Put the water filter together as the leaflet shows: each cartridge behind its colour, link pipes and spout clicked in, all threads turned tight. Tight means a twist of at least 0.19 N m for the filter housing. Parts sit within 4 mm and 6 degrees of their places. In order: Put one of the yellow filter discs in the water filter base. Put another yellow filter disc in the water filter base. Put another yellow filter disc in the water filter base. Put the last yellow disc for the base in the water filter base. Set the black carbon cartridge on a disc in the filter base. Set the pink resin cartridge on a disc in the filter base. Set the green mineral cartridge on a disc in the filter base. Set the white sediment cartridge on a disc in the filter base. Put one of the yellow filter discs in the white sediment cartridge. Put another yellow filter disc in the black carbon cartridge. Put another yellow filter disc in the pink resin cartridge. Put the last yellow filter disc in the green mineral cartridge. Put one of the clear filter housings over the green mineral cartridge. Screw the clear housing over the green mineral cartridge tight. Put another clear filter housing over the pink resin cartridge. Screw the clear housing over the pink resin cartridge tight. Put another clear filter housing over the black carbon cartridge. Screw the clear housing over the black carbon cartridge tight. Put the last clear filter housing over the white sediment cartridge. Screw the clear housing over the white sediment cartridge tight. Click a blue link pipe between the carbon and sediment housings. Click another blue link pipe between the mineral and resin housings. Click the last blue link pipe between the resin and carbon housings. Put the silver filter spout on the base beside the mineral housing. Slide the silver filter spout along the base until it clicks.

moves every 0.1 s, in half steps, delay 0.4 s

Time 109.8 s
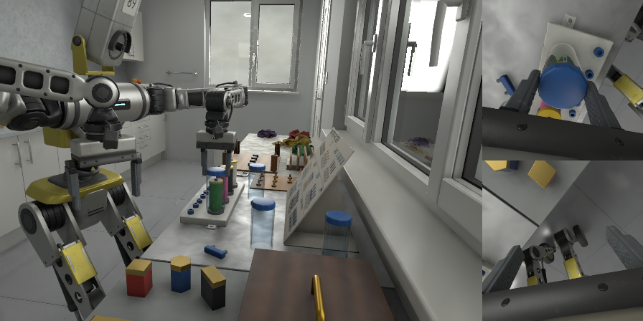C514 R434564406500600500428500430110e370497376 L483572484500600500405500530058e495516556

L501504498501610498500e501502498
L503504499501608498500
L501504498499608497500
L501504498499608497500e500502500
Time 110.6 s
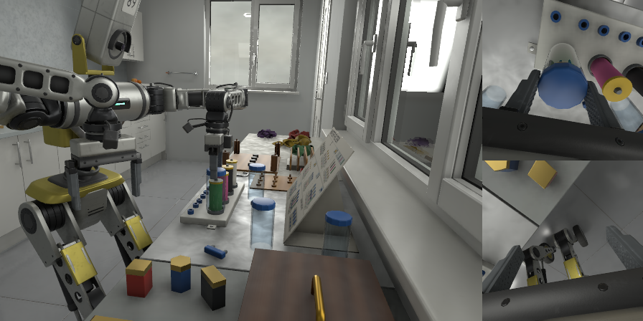C514 R434564406500600500428500430110e370497376 L483572484500600500522500597058e495517555

L501504498500602500500
L501504498500566500500
hold
hold
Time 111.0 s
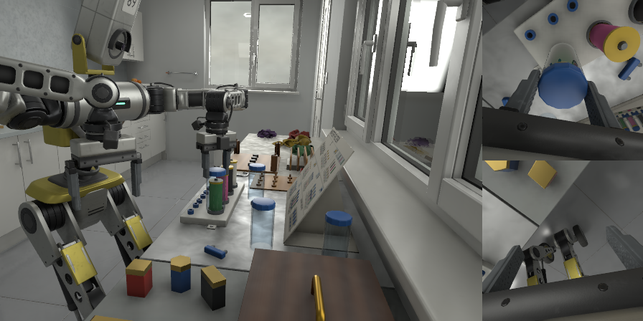C514 R434564406500600500428500430110e370497376 L483572484500600500586500552058e495518555

hold
L501504498498500499511
hold
hold
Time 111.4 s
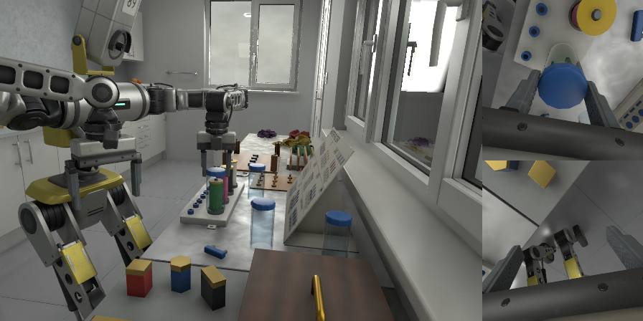C514 R434564406500600500428500430110e370497376 L483572484500600500600500506058e495518555

hold
L500500500500476500500
L500500500500432500500
L500500500500402500500e500494500
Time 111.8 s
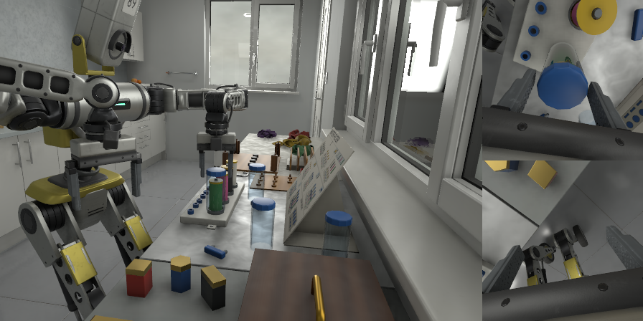C514 R435564405500600500428500430110e370497376 L483573484500600500600500506069e495518556

L500500500500392500500
L500498500500390500500
L500500500500390500500
L500500500500390500500e500494500
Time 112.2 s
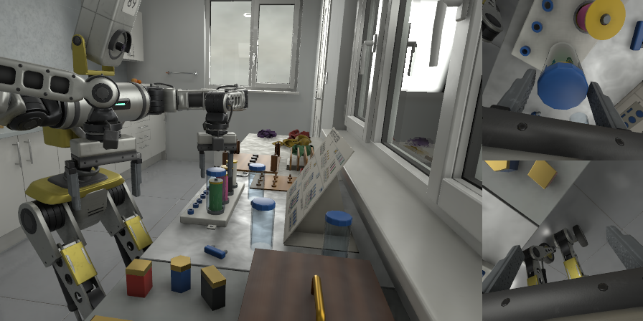C514 R435564405500600500428500430110e370497376 L483573484501600500593500537069e495518555

L500500500500390500500
L500500500500390500500
L500500500500390500500e500494500
L500500500498390499500
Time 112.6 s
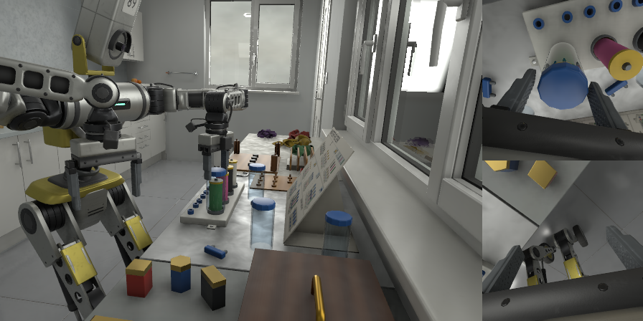C514 R435564405500600500428500430110e370497376 L483573484501600500537500593069e495518555

L500500500498390499500
L500500500499390502500
L502500501499388502500e499492502
L500500500500388500500
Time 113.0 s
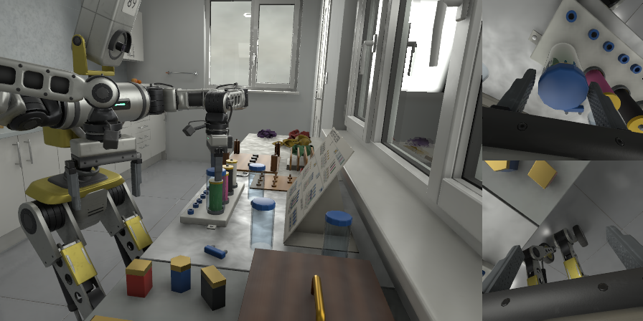C514 R435564405500600500428500430110e370497376 L483573484501600500468500595069e495517555

L500500500500390500500
L500500500500392500500
L500500500500390500500
L498500499500390500500e500492500
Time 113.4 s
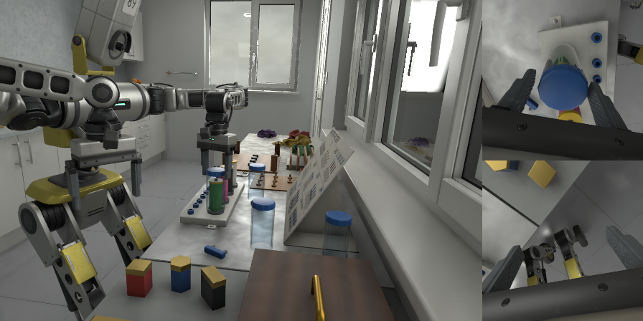C514 R435564405500600500428500430110e370497376 L483573484500600500409500541069e495516555

L500500500498390499500
L500500500498390499500
L500500500499390502500
L500500500499390502500e499492502
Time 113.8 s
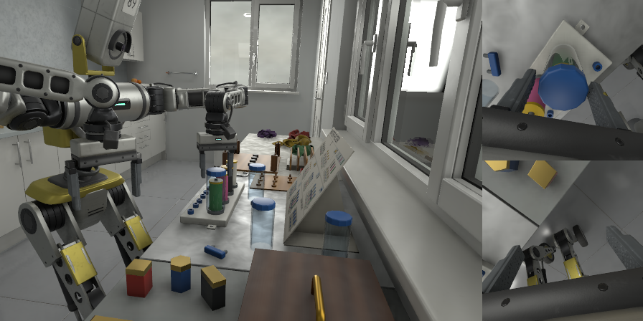C514 R435564406500600500428500430110e370497376 L483572484501600500407501462069e495516555

L500500500500390500500
L500500500498390499500
L500500500498390499500
L500500500500390500500
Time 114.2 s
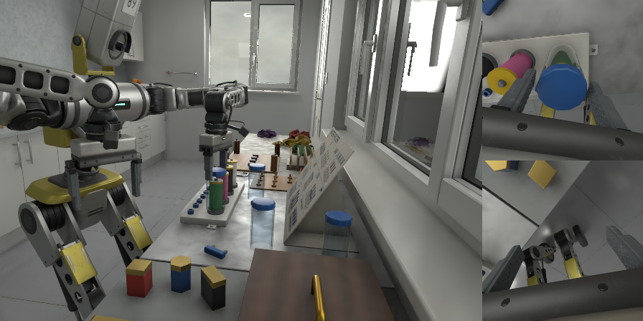C514 R435564405500600500428500430110e370497376 L483572484500600500473500404069e495514555

L500500500500390500500e500492500
L500500500500414500500
L500500500500456500500
hold
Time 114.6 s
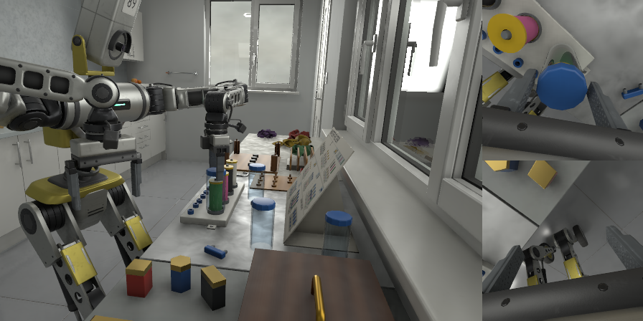C514 R435564405500600500428500430110e370497376 L483572484501600500543500410069e495514555

hold
hold
L500500500498500499460
L500500500500500500460
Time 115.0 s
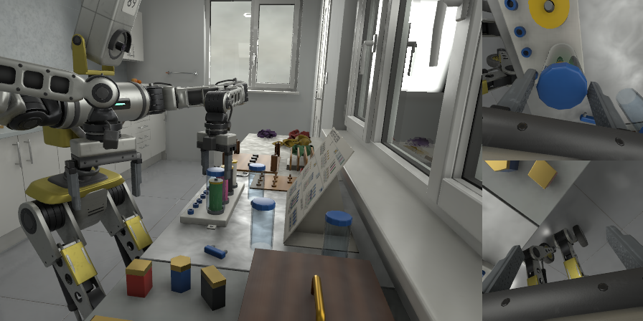C514 R435564405500600500428500430110e370497376 L483572484501600501586500449069e495513555

L502500501500500500460
L502500501500500500490
L502500501500524500490
L502500501500568500490
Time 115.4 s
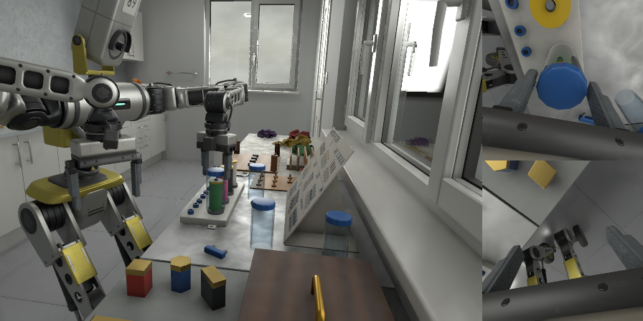C514 R434564405500600500428500430110e370497376 L483573484501600500587500450059e495513555

L502500501500600500500
L503500499500610500500e500502500
L503500499500612500500
L503500499500612500500
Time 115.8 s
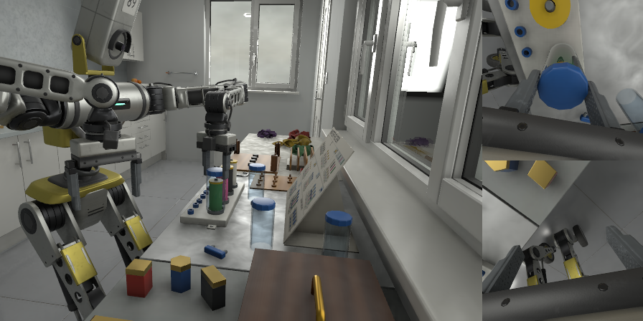C514 R434564405500600500428500430110e370497376 L483573484501600500579500439058e495514555

L503500499500612500500e500502500
L503500499500612500500
L503500499501610498500
L503500499501610498500
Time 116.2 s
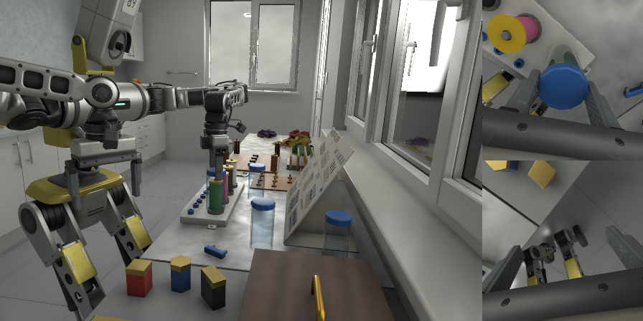C514 R434564406500600500428500430110e370497376 L483573484500600500511500401058e495515556

L503500499501612498500e499498493
L501500498501612498500
L501500498501612498500
L501500498501612498500
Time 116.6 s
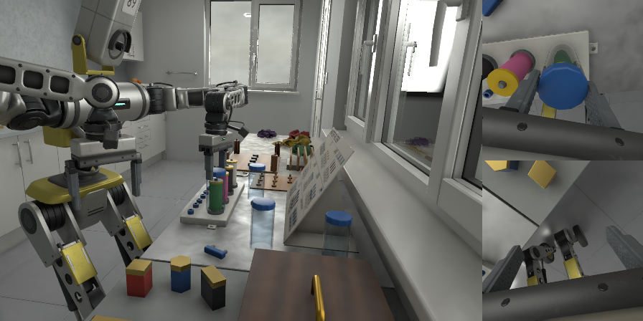C514 R434564406500600500428500430110e370497376 L483573485500600500444500417058e495515556

L501500498501612498500e501500498
L501500498501612498500
L501500498501612498500
L501500498501610498500
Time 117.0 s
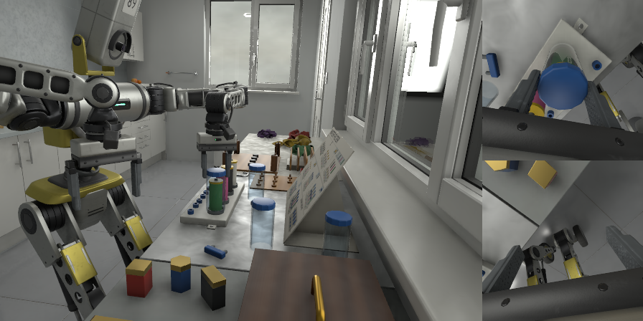C514 R435564406500600500428500430110e370497376 L483573485500600500400500494058e495517556

L501500498499610497500e500498500
L501500498499612497500
L501500498499612497500
L501500498499610497500
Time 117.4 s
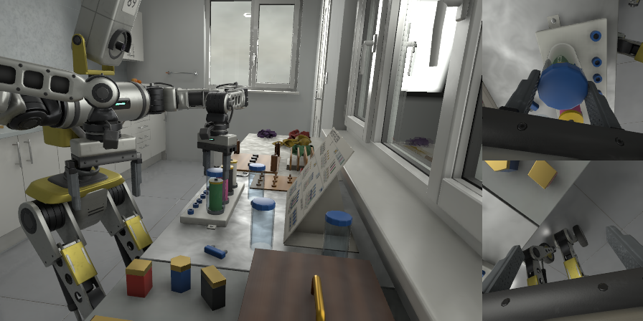C514 R435564406500600500428500430110e370497376 L483573485499600500421500561058e495517556

L501500498499610497500e500500500
L500500500499610497500
L500500500498610499500
L500500500498610499500e499500502
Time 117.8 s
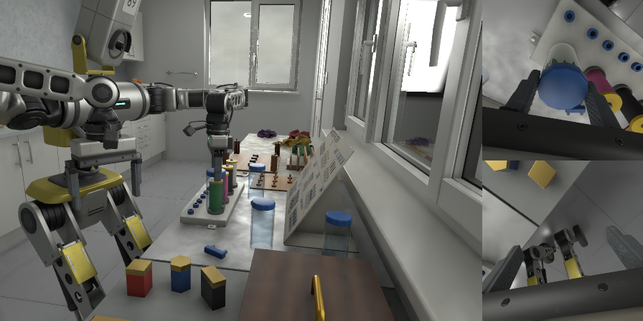C514 R435564406500600500428500430110e370497376 L483573484500600501501499600058e495518555

L500500500498612499500
L500500500500612500500
L500500500500586500500
L500500500500542500500
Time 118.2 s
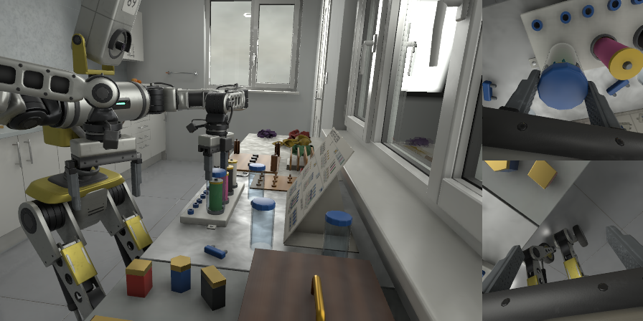C514 R435564405500600500428500430110e370497376 L483573484500600501566500575058e495518555

hold
hold
L500500500500500500511
hold
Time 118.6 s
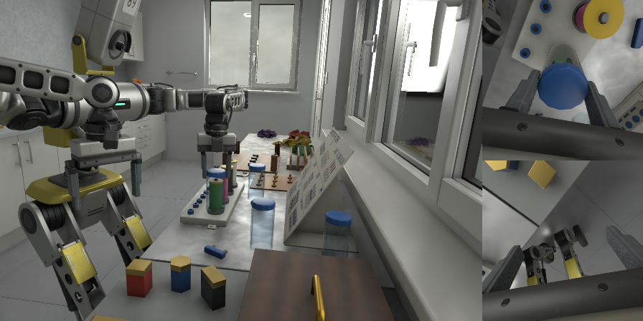C514 R435564405500600500428500430110e370497376 L483573484500600500600500507058e495519555

hold
hold
L500500500500492500500
L500500500500454500500e500496500
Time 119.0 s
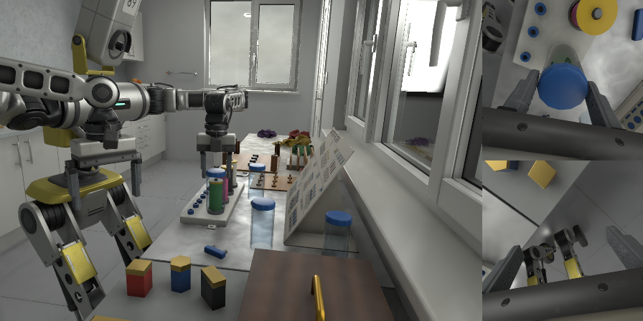C514 R435564405500600500428500430110e370497376 L483573484500600500600500505069e495519555

L500500500498414499500
L500500500498394499500
L500500500500390500500e500496500
L500500500500390500500
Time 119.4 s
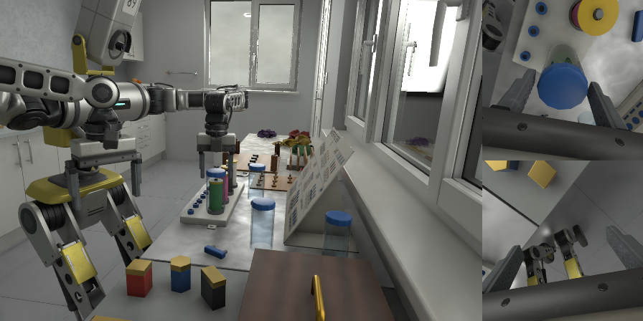C514 R435564405500600500428500430110e370497376 L483573484500600500598500519069e495518555

L500500500500390500500
L500500500500390500500e500494500
L500500500498390499500
L500498500498390499500
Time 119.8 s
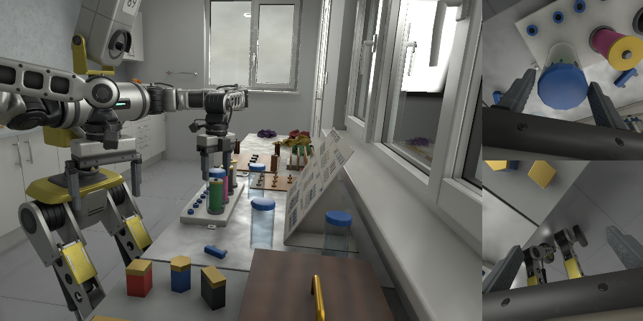C514 R434564405500600500428500430110e370497376 L483573484501600500556499583069e495518555

L502500501499390502500
L502500501499390502500e499492502
L500500500500390500500
L498500499500390500500
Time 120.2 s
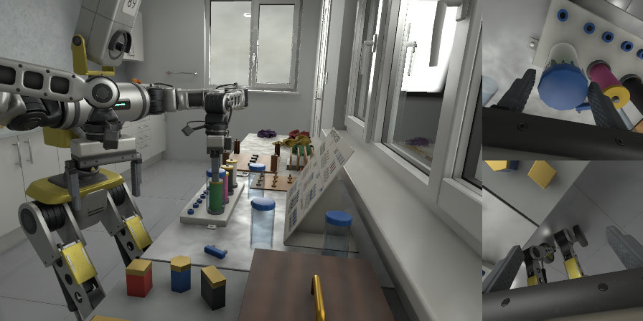C514 R434564405500600500428500430110e370497376 L483573484501600500478500598069e495517555

L498500499500390500500
L500500500500388500500
L500500500500388500500e500494500
L500500500500390500500
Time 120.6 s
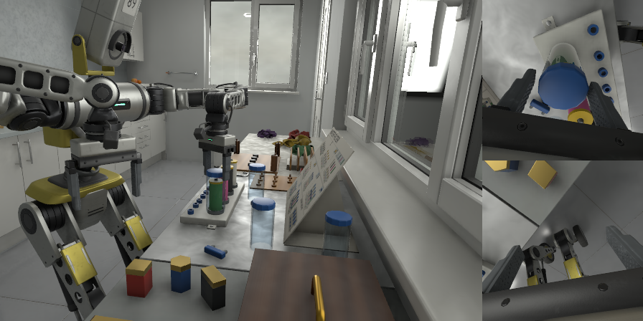C514 R434564405500600500428500430110e370497376 L483573484501600500414500551069e495517555

L500500500498390499500
L500500500498390499500e499492502
L500500500499390502500
L500500500499390502500
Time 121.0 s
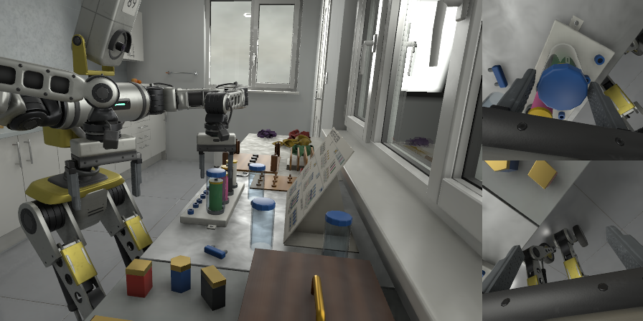C514 R435564405500600500428500430110e370497376 L483573484501600500402501482069e495516555

L500500500500390500500
L500500500500390500500
L500500500498390499500e499492502
L500500500498390499500
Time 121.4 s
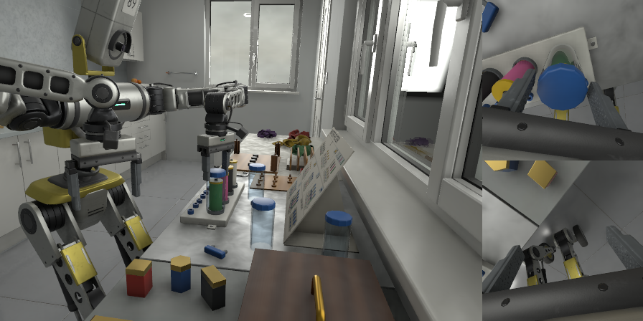C514 R434564405500600500428500430110e370497376 L483573484500600500446500416069e495515555

L500500500500390500500
L500500500499390502500
L500500500500396500500e500496500
L500500500500434500500
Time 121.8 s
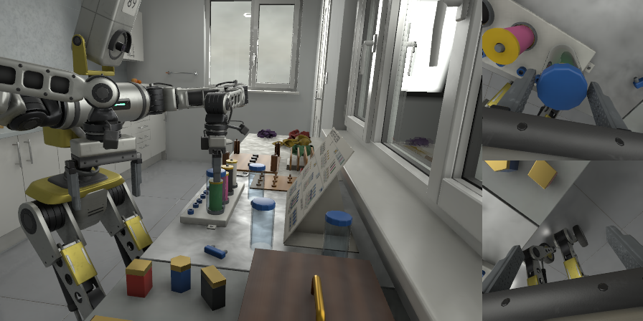C514 R435564405500600500428500430110e370497376 L483573484501600500524500403069e495515555

hold
hold
hold
L500500500500500500460
